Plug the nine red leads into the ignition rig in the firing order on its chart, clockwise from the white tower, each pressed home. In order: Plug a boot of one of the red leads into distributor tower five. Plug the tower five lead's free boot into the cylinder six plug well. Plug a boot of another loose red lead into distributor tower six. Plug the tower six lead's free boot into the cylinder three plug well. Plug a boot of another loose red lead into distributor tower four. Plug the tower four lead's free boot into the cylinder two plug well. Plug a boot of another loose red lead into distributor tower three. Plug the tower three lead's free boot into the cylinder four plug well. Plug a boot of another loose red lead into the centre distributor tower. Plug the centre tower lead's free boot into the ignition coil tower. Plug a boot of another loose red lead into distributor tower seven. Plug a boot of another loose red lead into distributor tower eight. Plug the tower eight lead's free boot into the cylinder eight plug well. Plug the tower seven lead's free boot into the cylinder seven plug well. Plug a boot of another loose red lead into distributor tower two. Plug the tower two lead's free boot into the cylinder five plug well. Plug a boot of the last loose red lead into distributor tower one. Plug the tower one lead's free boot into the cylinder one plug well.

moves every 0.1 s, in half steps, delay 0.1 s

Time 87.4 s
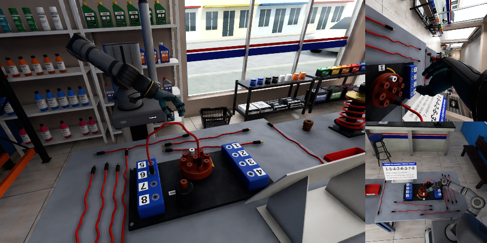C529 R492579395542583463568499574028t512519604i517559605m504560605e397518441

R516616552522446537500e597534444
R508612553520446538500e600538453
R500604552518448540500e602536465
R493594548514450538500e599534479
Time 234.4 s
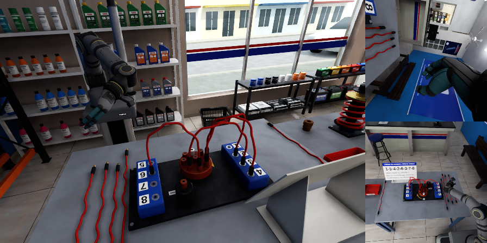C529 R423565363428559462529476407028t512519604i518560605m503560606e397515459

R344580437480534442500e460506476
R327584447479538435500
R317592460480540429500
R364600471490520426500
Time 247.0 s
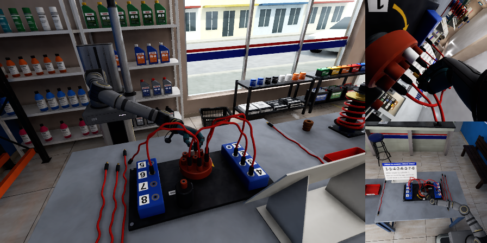C529 R508601378515511402599500515010t512526604i517549605m504549605e404565441

hold
hold
hold
hold
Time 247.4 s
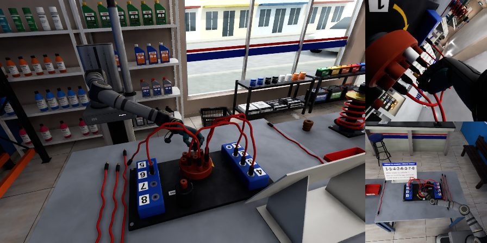C529 R508601378515511402599500515010t512526604i517549605m504549605e404565440

hold
hold
hold
R498512500494500501500
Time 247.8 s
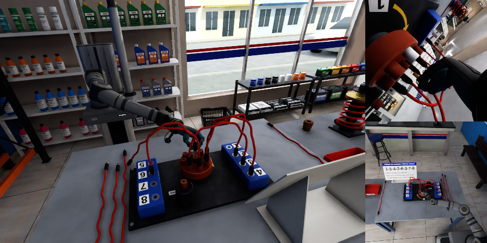C529 R508601378515511402599500515010t512526604i517549605m504549605e404565440

R496522500488500501500
R496528500488500501500
R498522500
R498512500
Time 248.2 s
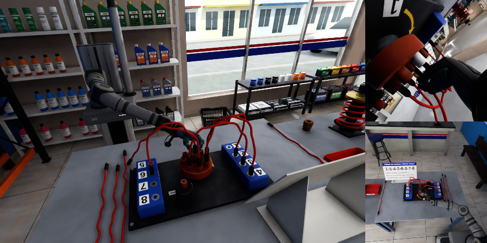C529 R508605378515505401599502515010t512526604i517549605m504549605e405568441

hold
hold
hold
R498502500t502524490i500484493
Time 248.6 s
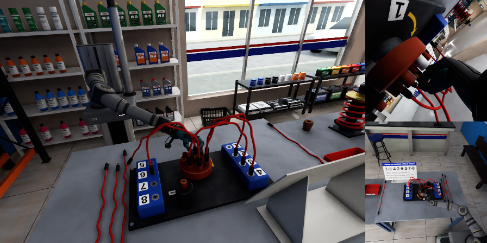C529 R508606378515505401599502515010t512527604i517549605m504549605e405569442

R498506500500500498500t502525489i500483492m500492496
R496510500501500492500
R496514500504500486500i497485494m500491496
R494516497504500482500t503525489i494488495
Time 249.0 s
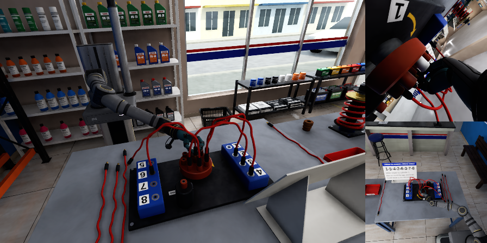C529 R508606378515504401599498515010t512527604i523548605m503550605e406570442

R492516497504500480500e495530506
R494516497504500484500i496485493e499532506
R496518498i498483492e501524506
R496522500e502516504
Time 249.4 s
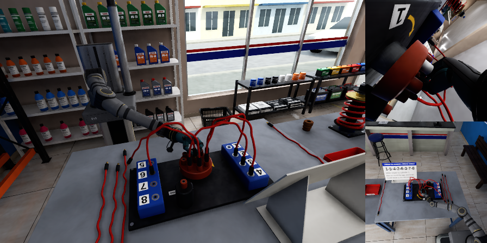C529 R507608378515504401598487515010t509528603i517550605m503551606e405575443

R496522502t509523490i500481491m501489494
R496520504
R497518506t508523490i499482492m501488495
R499518506502500504500
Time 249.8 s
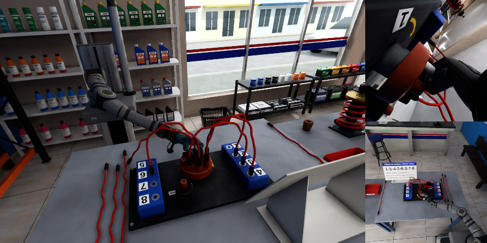C529 R507609378515504401598487515009t508529603i519550605m502552606e406576443

R501516506501500508500
R502512504501498512500
R500510502501498512500
hold
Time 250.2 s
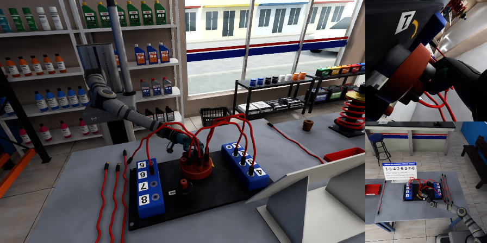C529 R507610378515504401598491515009t508529603i518550605m502552606e406576443

R500510502499500506500
hold
hold
R498510502
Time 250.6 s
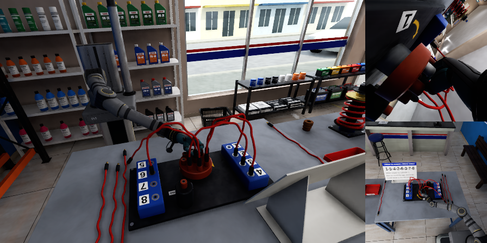C529 R507610378515504401599493515010t509529603i518550605m502551606e406575443

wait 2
R500504502501500510500t506524490m502489495
R500500502498500516500t504518493i499486494m501492496
R500498502498500516500t501506498i499495498m500497499
R500500502t499500500i500501500m499501500
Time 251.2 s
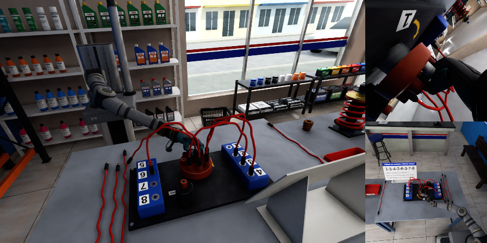C529 R507609378515505401599498515010t509528603i518551605m503551606e406574443

Rt499499500i500501500m500502500
Rt499499500i500502500m500503500
Rt499499500i500502500m500503500
Rt500495500i500506500m500506500
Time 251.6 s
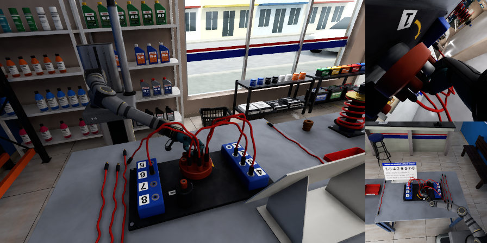C529 R507609378515505401599501515014t509526604i518553606m502553606e406572442

Rt502492500i500509499m500506499
Rt503494500i500509499m501504499
hold
R500500504i501505500
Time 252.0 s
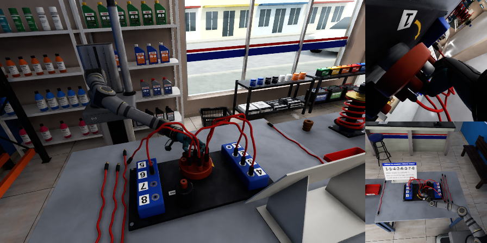C529 R507609378515505401599502515027t511520604i517559605m502559605e406572442

R497490524
R493476546t501500501i501502501
R490452559i500500501
R488436559i500497500e470452483
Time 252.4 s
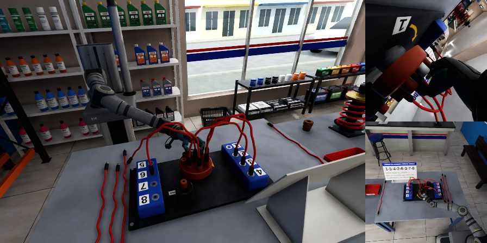C529 R507608382515505401599502515030t512519604i518564605m503560605e404570441

R490432551i500496500e477448485
R492440539
R495462524e496458500
hold
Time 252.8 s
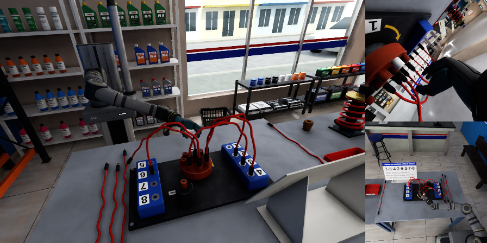C529 R505597392515505401599502515028t512519605i518560605m503560605e400561438

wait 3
R498498500
hold
hold
R498496498506500499500
R498492496512500497500
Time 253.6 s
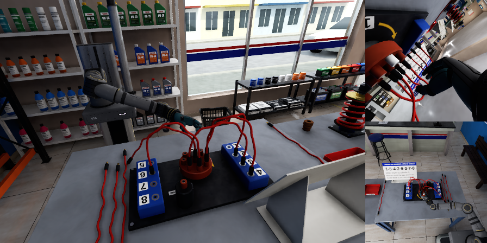C529 R505594393515505401599502515028t512519605i518560605m503560605e400558439

R498492496
R498494498506500499500
R498496498502500500500
R498498500
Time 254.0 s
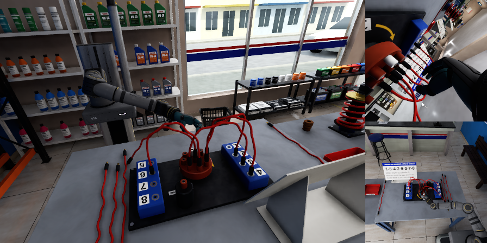C529 R505594393515510402599500515028t512519605i518560605m503560605e399557438

hold
hold
hold
R499516488
R503534474
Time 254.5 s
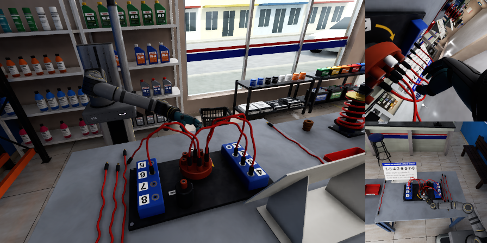C529 R505594393515510402599500515028t512519605i518560605m503560605e399557438

R504548464
R504552460
R505548458e519546508
R505542456500500502500e519544510
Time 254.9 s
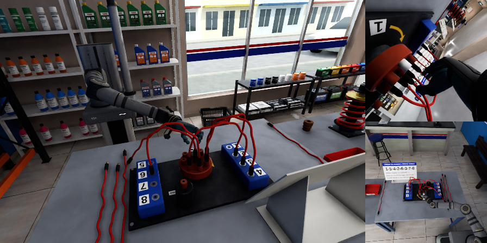C529 R506602386514510402599500514028t512519605i518560605m503560605e402562439

R505532458
R504518466
R500508480
hold
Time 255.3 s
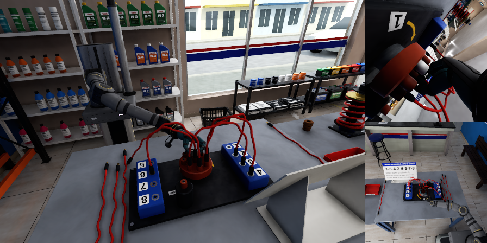C529 R508608379514510402599501514028t513519605i518560605m503559605e405569442

R498500498
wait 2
Rt500503500i500497500m500498500
Rt500506500i500495500m500496500
Ri500495500m500496500
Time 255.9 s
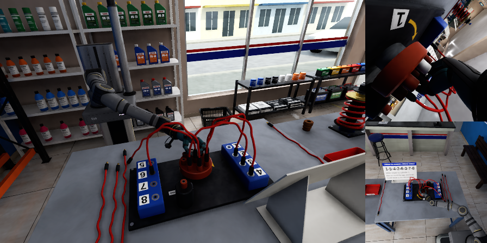C529 R507608379514510402599501515025t513520605i518558605m503558605e406569442

Rt500505500i500495500m500495500
Rt500505500i500495500m500495500
Rt500505500i500494500m500495500
Rt500500499i500494500m500495500
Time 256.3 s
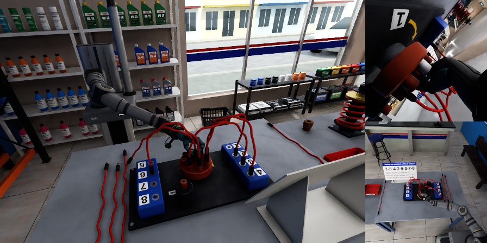C529 R507608379514510402599501515014t513525605i518552606m503552605e406569442

Rt500503499i499498499m501500500
Rt501512496i499494497m501498498
Rt502521493i499490495m500496497
Rt503525490i499486494m500493497
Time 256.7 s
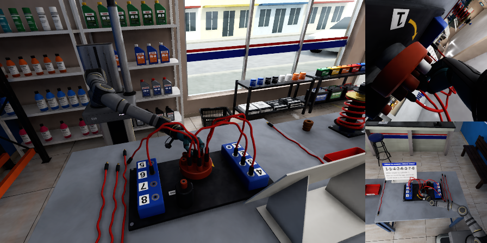C529 R507608378514510402599501515012t513526604i518550605m504551605e406569442

hold
Rt502523491
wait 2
R500490500500500498500t503527488i500483493m500492496
R498484498501500494500t503528488
R496492498502500482500
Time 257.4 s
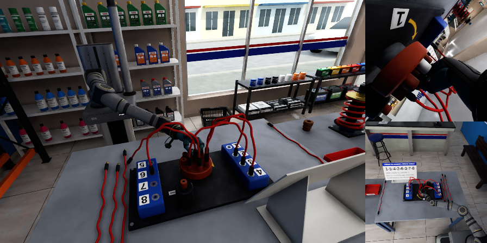C529 R508608378514511402599501515010t513527604i520550605m503550605e406569442

R494502497503500474500
R494506497503500476500t501528487i495484493
Rm501491496
R496508496501500494500
